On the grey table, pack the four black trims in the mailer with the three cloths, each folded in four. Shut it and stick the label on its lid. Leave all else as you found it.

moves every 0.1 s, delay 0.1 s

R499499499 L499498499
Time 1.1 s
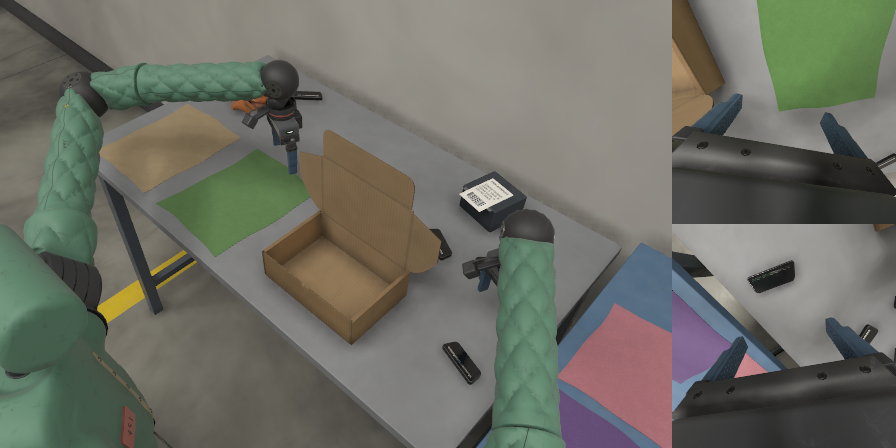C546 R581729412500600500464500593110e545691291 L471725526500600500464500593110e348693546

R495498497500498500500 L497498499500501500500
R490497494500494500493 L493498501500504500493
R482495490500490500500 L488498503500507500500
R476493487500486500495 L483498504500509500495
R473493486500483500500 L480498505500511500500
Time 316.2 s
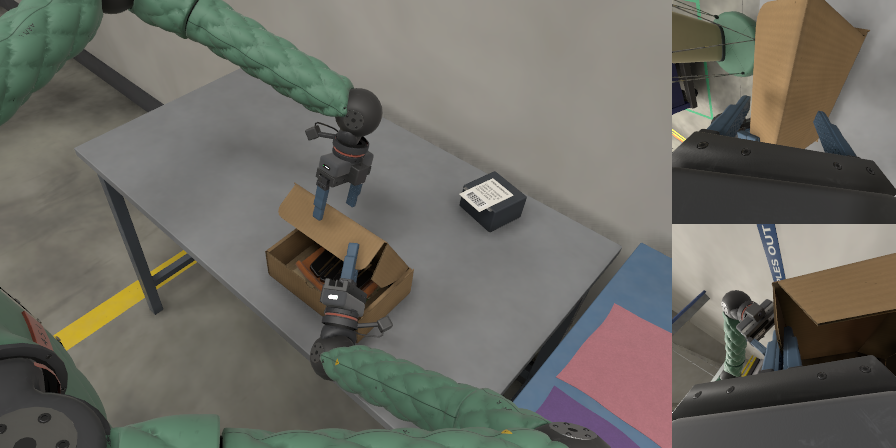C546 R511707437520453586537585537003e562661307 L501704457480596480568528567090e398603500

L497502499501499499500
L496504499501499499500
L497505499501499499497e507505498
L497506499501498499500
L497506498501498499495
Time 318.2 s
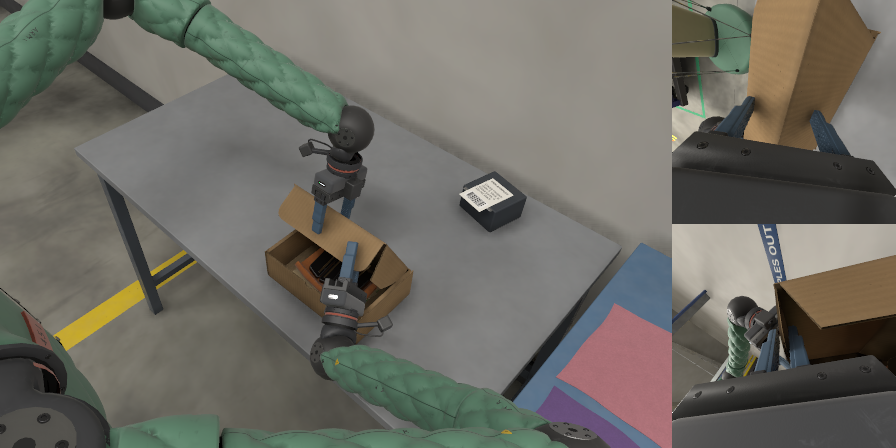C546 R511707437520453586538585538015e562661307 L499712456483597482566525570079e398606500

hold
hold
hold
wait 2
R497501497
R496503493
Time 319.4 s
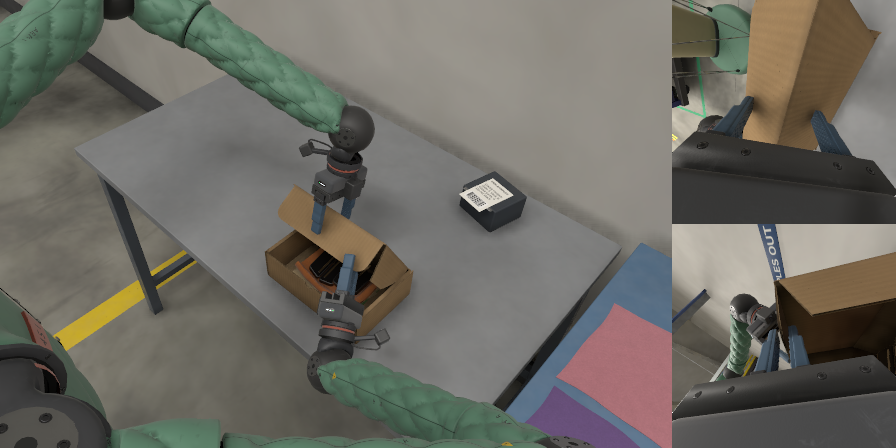C546 R509711431520453586538585537015e562664303 L499712456482597481566526570082e398606500

R497505485499501500500e499504493 L498500500501500499497
R498505484498502502500e499504492 L498500500503500498500
R499505483497504504503 L498500499504500496496
R500504483497505505500 L498501499504500496500
R500503484497504505504 L497502499504500496500e504499498
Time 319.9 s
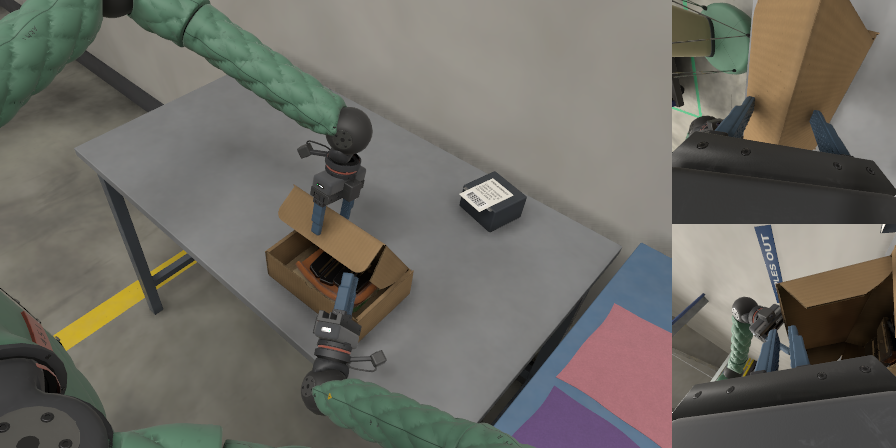C546 R509715422525457587536588533015e562666296 L499713456486598485567521571078e397604501

R501503484496504505500 L497503498504501496500
R502503483496505505500 L497503498504501496497
R504503484497505505500e500500490 L497504498504500496500
R505504484496505505503 L497504498504500496497
R506503485496505505500 L497504498505500496500
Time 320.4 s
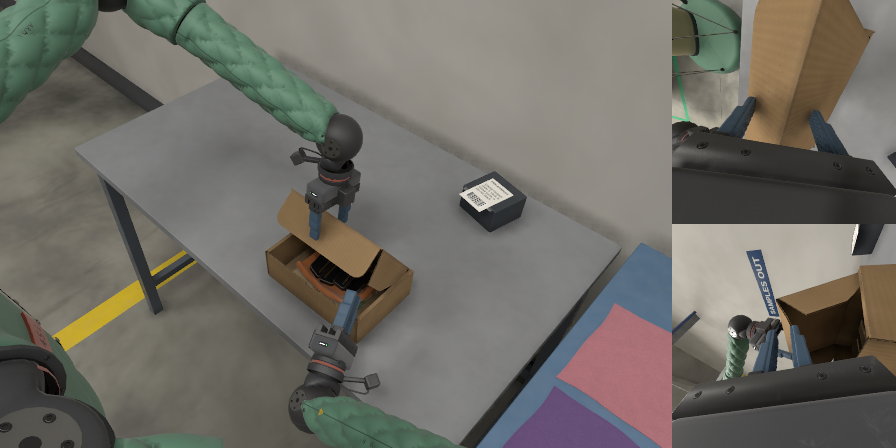C546 R511717413537466587529593524022e562666288 L498715455492599492568511572073e397601500

R506502486496505506500 L497503498505500496500
R506502487496506506500 L497503499504500496500
R506503486495506506500e500498491 L497504499504500495500
R507503487495506506500e501496491 L497504499504500495500
R508502488495506506503e500497491 L497504499504500496497
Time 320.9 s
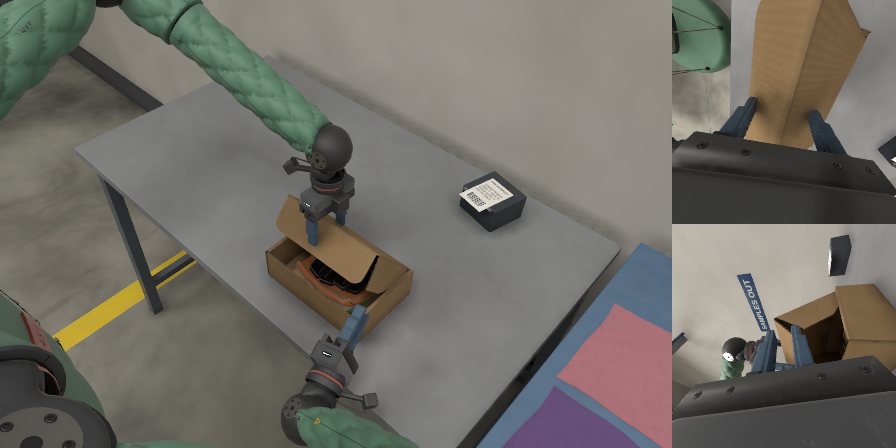C546 R515719405549479584520597513022e561665280 L497717454500600499569501573073e396599500

R508502488495506507500e500497490 L497504499505500496500
R508501488496506506505e500497490 L497504499505500496496e507499497
R508501488496506506500e500497491 L497505498505500496500e507499497
R508502489495506506500e500496492 L497505498505500495497
R508502491495506506500e500496493 L496506498505500495500e503508500
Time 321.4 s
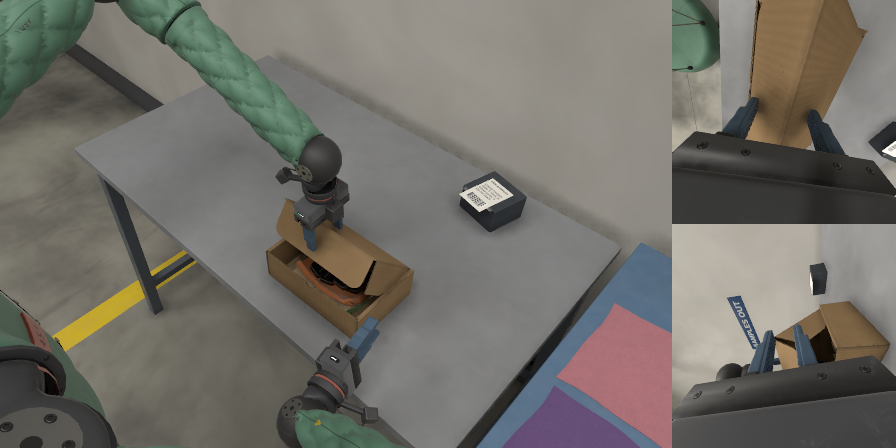C546 R520721399559491580510599504027e561664274 L496719453506600507568491572069e397597499

R508502492496506506500e500496494 L496506498506500495500e500514502
R509502493496506507500e501495495 L496507499506500494500e500517503
R510501494495506507503 L496507499506500494500e501517503
R511501494495506506500 L496508498506500495497
R511502495496505506500 L496508497506500495496
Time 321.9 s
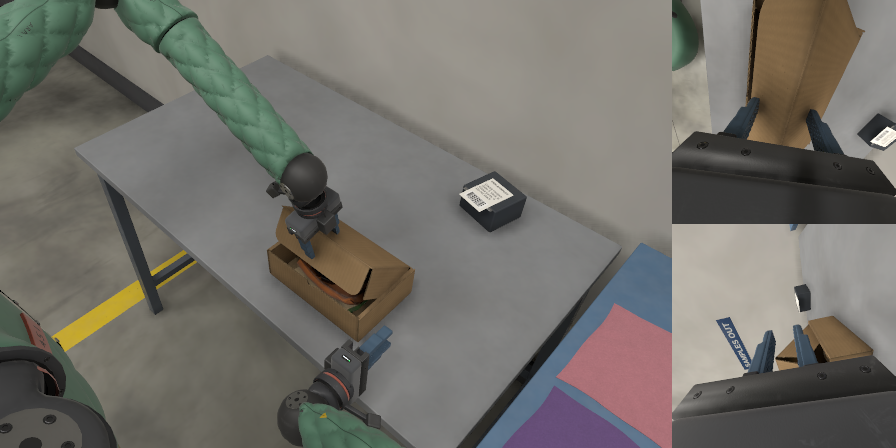C546 R526723394569508572496600493027e561661269 L494723451517597518567475570065e396602501

R508501496497504505500 L497506498505500495500
R505500498497503503500 L497504498503500496500
R502499499498502501500 L498502499
hold
R499499500
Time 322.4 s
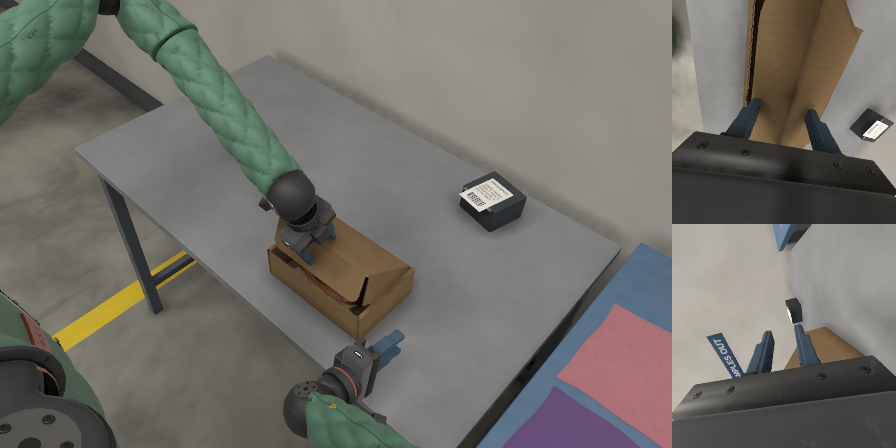C546 R530724393572516567489599489030e561660268 L494726450523594524565467568063e397604501

L499500500500500500503
hold
hold
L499499500500500500497
hold
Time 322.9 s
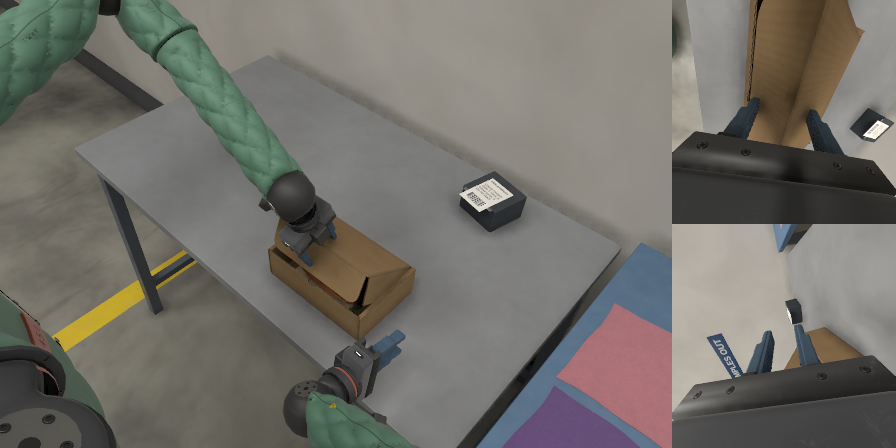C546 R530724393572516567489599489030e561660268 L494726450523594524565467568067e397604501

hold
hold
hold
R503499505498500503500
R509499511495500506494
R514499517491500508500e506483508
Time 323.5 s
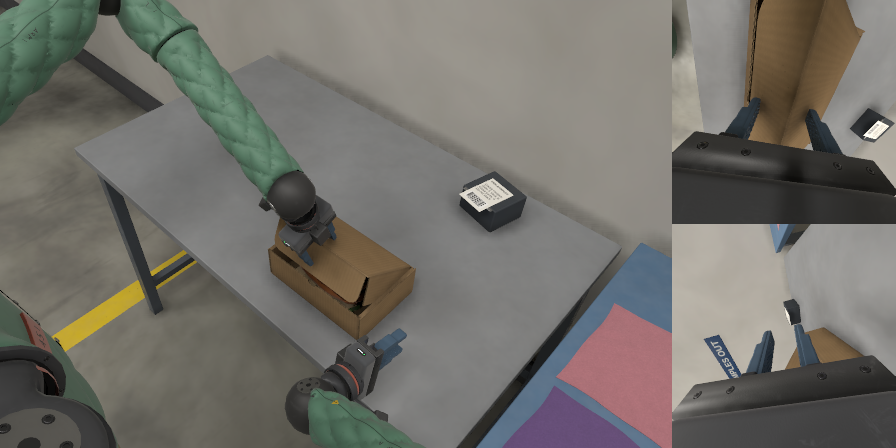C546 R532724395571521567485598485028e562658268 L494726450523594524565467568064e397604501

R517500520489499511500e506479510
R518499523488499512496e506478513
R517500522488500512500e506480515
R517501522488500512496e506480517
R516501522489500512500e505482519
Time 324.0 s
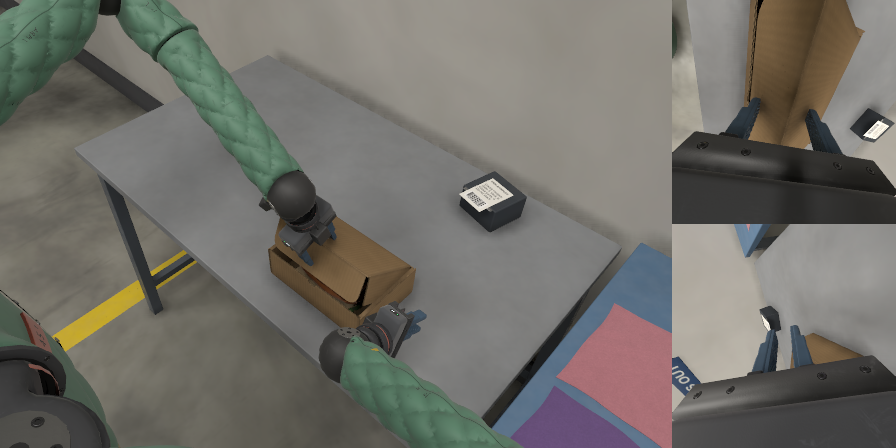C546 R543725407563550559465587464016e565647274 L494726450523594524565467568064e397604501

R515501521489500512495e505481521
R515502521488499512500
R513502522488499512500
R512501522488500512500
R510502524488500512500
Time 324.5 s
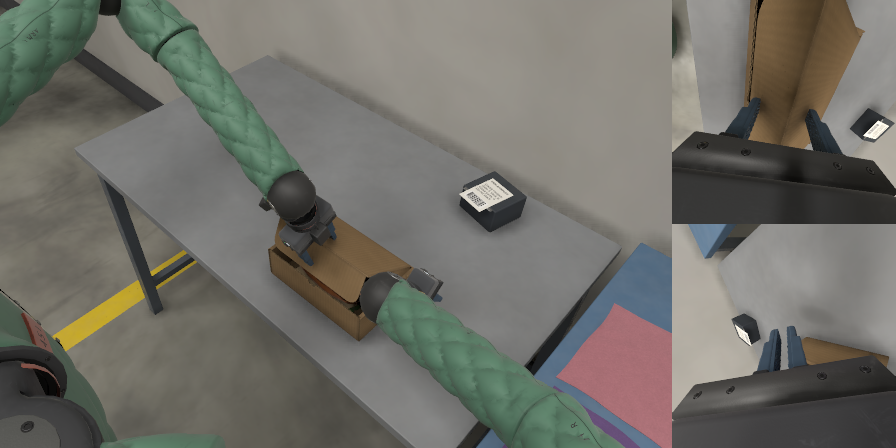C546 R551727419549574546447567447011e567637286 L494726450523594524565467568064e397604501

R509503527488500512497
R505504528488500512500e500487543
R504504530488500512500
R502504531488499512500
R499505530489499512497
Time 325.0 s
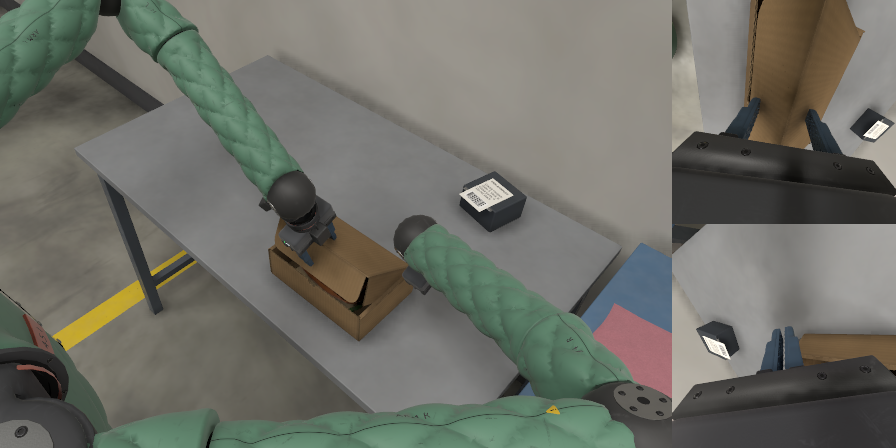C546 R556730435529592527435539435005e567630307 L494726450523594524565467568064e397604501

R496505530489500512500
R493506528488500512500
R489507526488500512500
R486507525489500512500e486514549
R483507527489500511500
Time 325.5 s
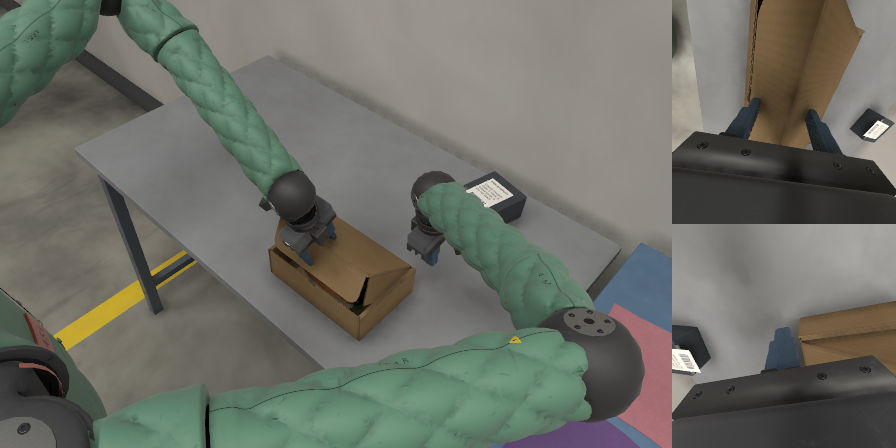C546 R552734451506600505430508429000e562633330 L494726450523594524565467568064e397604501

R478508530488499511500
R475510530489499511500
R474509531489500511500e471525557
R474511529489500511500e467526558
R472511528490500510500e465528553 L499500500
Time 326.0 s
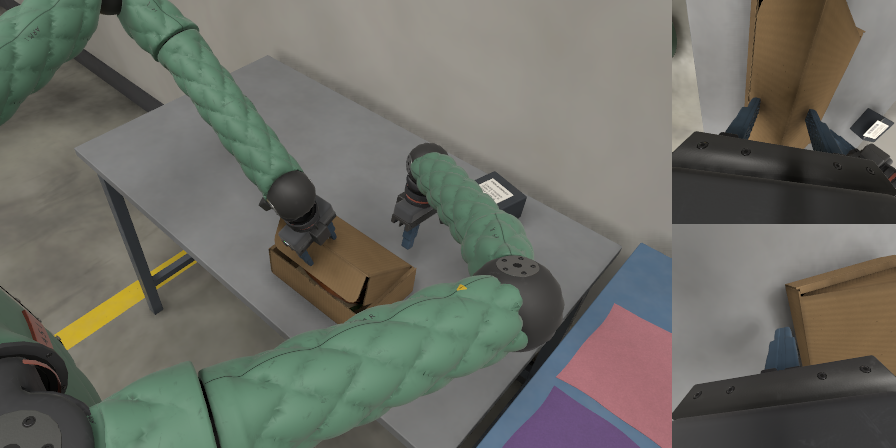C546 R541740467486598485432480430000e553641351 L494726450523594524565467568064e397604501

R469512523494500506500e469525543
R467511517498500502500e475519532
R473510506e484514518
R482507496e492511508
R491504494
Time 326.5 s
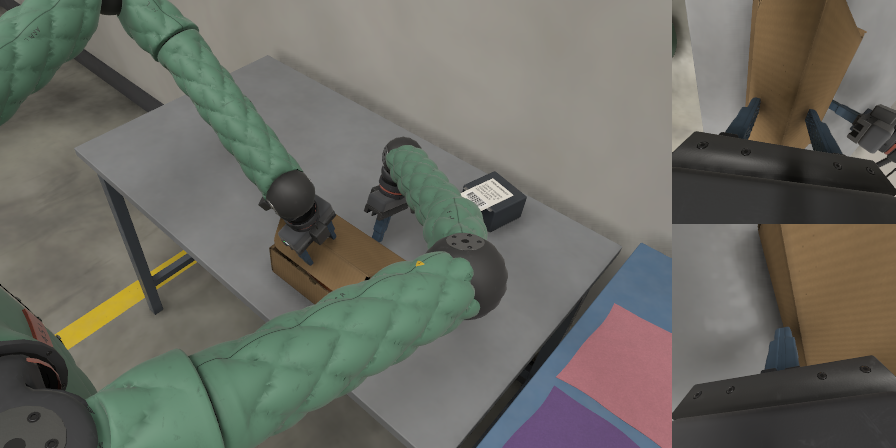C546 R525747476479595477434469432000e541649368 L494726451523594524565467568064e397604500

hold
R499500498
hold
hold
L501500500
L501500501
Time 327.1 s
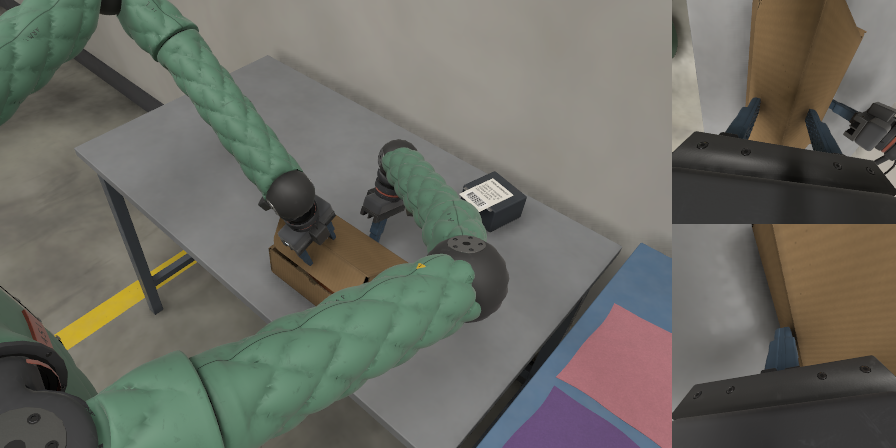C546 R524747475479595478434469432000e542649368 L493726451523595524565467568064e397604501

L502500502500500500500
L502501503500500501500
L502501503500500501500
L502501502499500501500
L502502502
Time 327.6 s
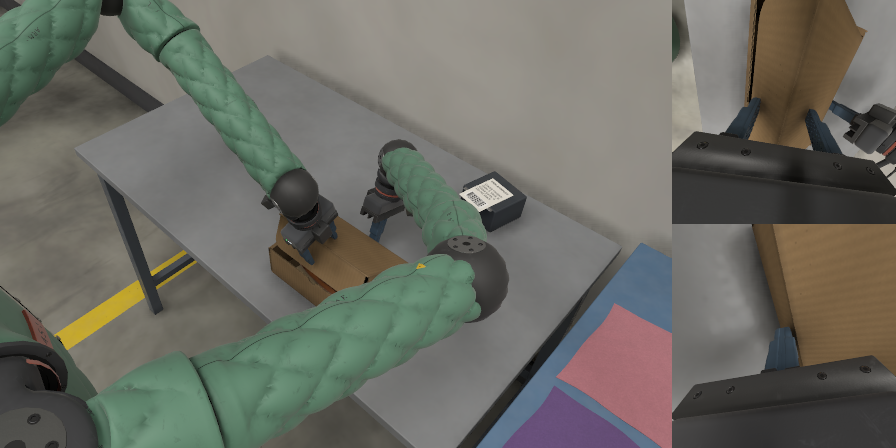C546 R524747475479595478434469432000e542649368 L494727452521595522566470569064e397604501

L503502503500500500500
L503502503499500501500
L502502502
L502501502500500501500
hold
